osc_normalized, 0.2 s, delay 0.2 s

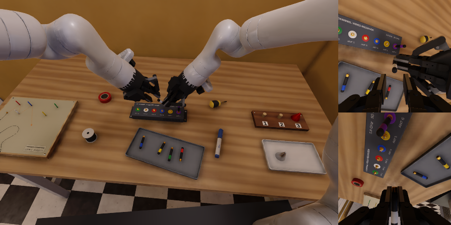R 498 -31 162, 7 54 -84, -97 -18 -19, 9. L 474 30 223, 25 -48 -84, 7 -86 50, 27. Camera 50 -4 670, 61 -4 -79, -7 -100 0

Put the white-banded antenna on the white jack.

[0.000, 0.002, -0.001, 0.000, 0.000, 0.000, 0.85, 0.001, 0.000, 0.000, 0.000, 0.000, 0.000, 0.37]
